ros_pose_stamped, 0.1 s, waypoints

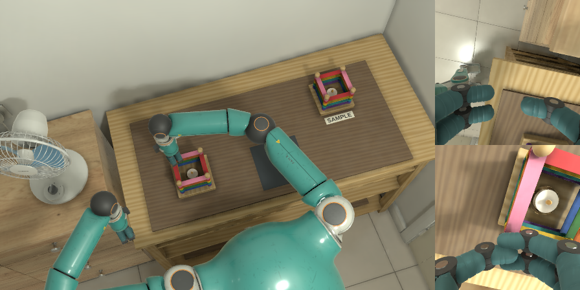R 535 105 120, 0 0 -100, -98 -17 -1, 0, tips 0 1 124, 12 -1 127, -12 -1 127. L 364 332 153, 0 0 -100, 100 1 0, 26, tips 0 22 129, 12 -21 131, -12 -21 131. Base. Camera -150 140 1585, 41 -12 -91, -42 -91 -7
right_pose: {position: {x: 0.5350, y: 0.1054, z: 0.1197}, orientation: {x: -0.766, y: 0.643, z: 0.000, w: 0.003}}
right_gripper: {position: 0.0000}
right_thumb: {thumb_x: 0.0000, thumb_y: 0.0009, thumb_z: 0.1236}
right_index: {index_x: 0.0115, index_y: -0.0014, index_z: 0.1266}
right_middle: {middle_x: -0.0115, middle_y: -0.0013, middle_z: 0.1267}
left_pose: {position: {x: 0.3639, y: 0.3322, z: 0.1531}, orientation: {x: 0.704, y: 0.710, z: 0.001, w: 0.001}}
left_gripper: {position: 0.0259}
left_thumb: {thumb_x: 0.0000, thumb_y: 0.0220, thumb_z: 0.1293}
left_index: {index_x: 0.0115, index_y: -0.0211, index_z: 0.1306}
left_middle: {middle_x: -0.0115, middle_y: -0.0209, middle_z: 0.1308}
base: {forward: 0.0000, left: 0.0000, turn_left: 0.000}

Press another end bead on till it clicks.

right_pose: {position: {x: 0.4845, y: 0.1131, z: 0.1379}, orientation: {x: -0.771, y: 0.636, z: 0.000, w: 0.000}}
right_thumb: {thumb_x: 0.0000, thumb_y: -0.0029, thumb_z: 0.1286}
right_index: {index_x: 0.0115, index_y: 0.0021, index_z: 0.1296}
right_middle: {middle_x: -0.0115, middle_y: 0.0022, middle_z: 0.1296}
left_pose: {position: {x: 0.3642, y: 0.3312, z: 0.1544}, orientation: {x: 0.704, y: 0.710, z: 0.001, w: 0.002}}
left_gripper: {position: 0.0260}
left_thumb: {thumb_x: 0.0000, thumb_y: 0.0219, thumb_z: 0.1293}
left_index: {index_x: 0.0115, index_y: -0.0221, index_z: 0.1305}
left_middle: {middle_x: -0.0115, middle_y: -0.0220, middle_z: 0.1307}
base: {forward: 0.0001, left: 0.0001, turn_left: 0.000}
